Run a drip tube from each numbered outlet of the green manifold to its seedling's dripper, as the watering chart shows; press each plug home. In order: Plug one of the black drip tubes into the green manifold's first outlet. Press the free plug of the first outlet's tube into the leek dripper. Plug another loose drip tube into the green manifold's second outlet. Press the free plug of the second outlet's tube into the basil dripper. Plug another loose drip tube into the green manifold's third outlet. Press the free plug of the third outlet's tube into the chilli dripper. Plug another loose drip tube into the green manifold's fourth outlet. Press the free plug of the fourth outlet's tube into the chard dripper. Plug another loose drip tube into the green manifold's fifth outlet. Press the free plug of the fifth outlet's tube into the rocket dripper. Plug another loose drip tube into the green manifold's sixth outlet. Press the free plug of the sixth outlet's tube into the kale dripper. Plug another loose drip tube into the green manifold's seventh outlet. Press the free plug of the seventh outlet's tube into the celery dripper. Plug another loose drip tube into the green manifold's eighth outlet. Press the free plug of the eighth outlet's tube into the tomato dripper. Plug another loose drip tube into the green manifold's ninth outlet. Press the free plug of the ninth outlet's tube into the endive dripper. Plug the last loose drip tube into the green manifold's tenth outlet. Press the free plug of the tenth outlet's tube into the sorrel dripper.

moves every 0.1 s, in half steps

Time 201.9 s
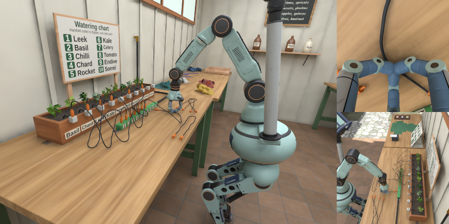C520 R516600528499600501400499503000t500495633i506505633m494505633e570471510

R547506479
R535506484
R523506489
R514498495
R507486498
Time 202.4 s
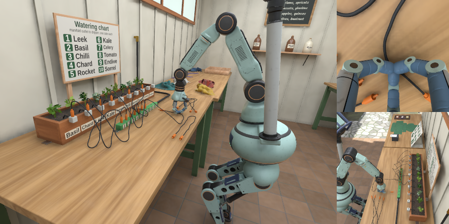C520 R522599525500600501400500503000t500495633i506505633m494505634e574468509

R502466499
R500450498i495496496
R500444500
R500444500
R500456500
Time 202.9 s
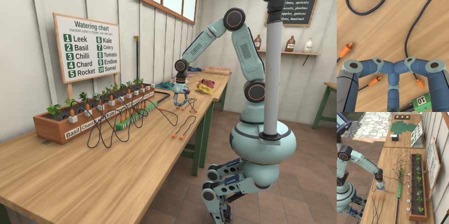C520 R522586525500600501400500503000t500495633i506505633m494505634e583463506

R500472500
R500488500
R500496500t500503498i497497498m505496497
hold
Rt500503498m504497497
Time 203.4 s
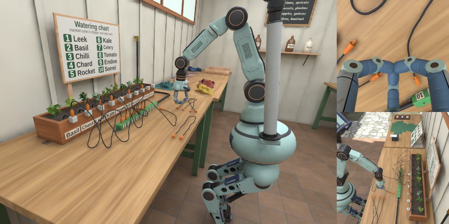C520 R522583525500600501400500503000t500494634i507505633m494505634e585462505

Ri497498497m504497496
Rt500503497
hold
Rt500502498
Rm504498497
